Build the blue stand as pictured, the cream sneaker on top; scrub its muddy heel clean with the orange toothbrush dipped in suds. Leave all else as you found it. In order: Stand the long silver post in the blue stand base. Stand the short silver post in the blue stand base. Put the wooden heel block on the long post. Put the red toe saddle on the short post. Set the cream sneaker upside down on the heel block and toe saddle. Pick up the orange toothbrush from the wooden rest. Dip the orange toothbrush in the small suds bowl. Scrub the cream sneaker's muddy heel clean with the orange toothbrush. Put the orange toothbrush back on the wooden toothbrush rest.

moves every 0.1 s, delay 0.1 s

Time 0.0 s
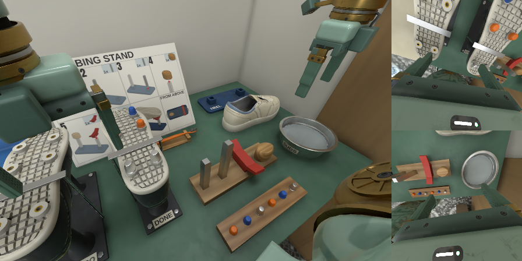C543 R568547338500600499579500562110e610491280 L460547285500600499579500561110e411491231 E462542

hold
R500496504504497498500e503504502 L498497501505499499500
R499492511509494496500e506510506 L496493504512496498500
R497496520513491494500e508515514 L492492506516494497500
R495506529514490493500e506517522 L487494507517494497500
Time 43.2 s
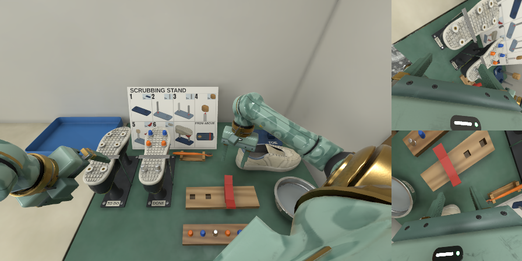C543 R532626338491597476403497526060e594589310 L433594310503587549566461564110e385527229 E462542

R495524474492483499500e494505500
R498515486495490499500
R499505495
R500500499499500500500
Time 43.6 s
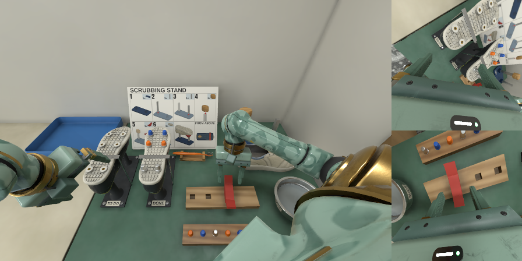C543 R530634329498594466400500507060e592591310 L433594310503587549566461564110e385527229 E462542

hold
R501500500
hold
hold
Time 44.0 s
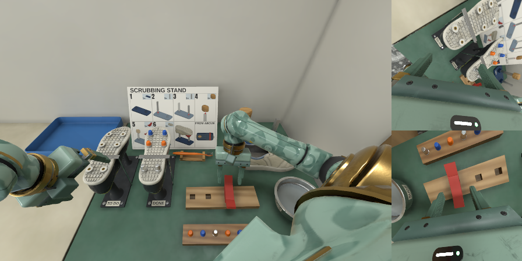C543 R530634329498594465400500507060e592591310 L433594310503587549566461564110e385527229 E462542

hold
R502509495
R503519490500499500500
R503524488
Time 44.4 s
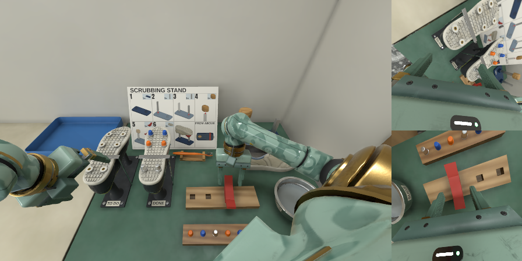C543 R531638327498594465400500506060e592593307 L433594310503587549566461564110e385527229 E462542

R502524489501499500500
R501524490e492520477
R500523491500499500500e490519478
R500514494
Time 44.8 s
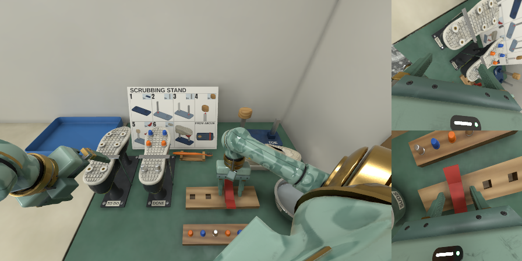C543 R531648323498594465400500505060e589601298 L433594310503587549566461564110e385527229 E462542

R500505497
hold
R500499500500500500460
R500499500500500500460
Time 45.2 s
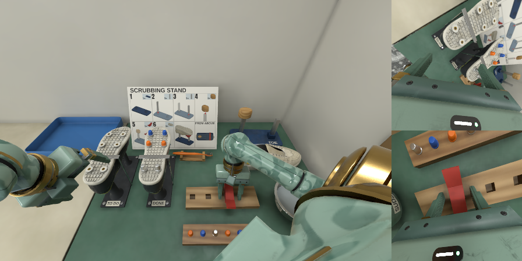C543 R531650322498594465400500505048e589602297 L433594310503587549566461564110e385527229 E462542

R500500500500500500460
R500500499500500500490
R500500500500500500490
R500500500501500500490
R500499500
R500493500
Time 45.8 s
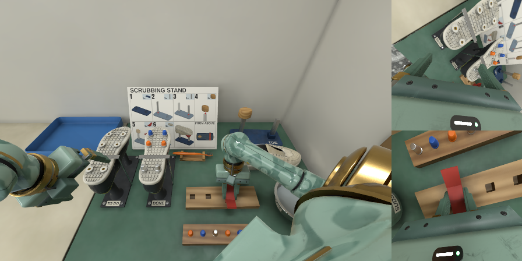C543 R531649322499594466400500505029e589602297 L433594310503587549566461564110e385527229 E462542

R500485500
R500482500
R500483500
R500489500
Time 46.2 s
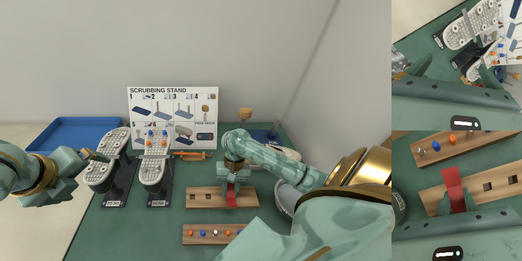C543 R531644322499594466400500505029e592597301 L433594310503587550566461564110e385527229 E462542

hold
hold
hold
R500491502503508501500
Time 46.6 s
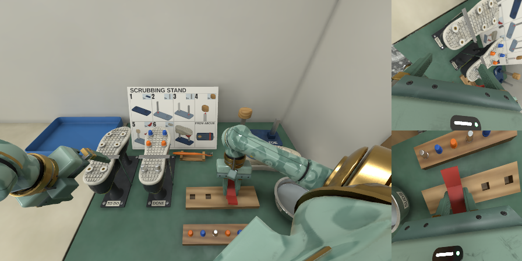C543 R531642322499594466400500505029e592596302 L433594310503587549566461564110e385527229 E462542

R499483505505515502500e509496493
R500480508506518502500e510496492
R501482510506519502500
R503484514506519503500
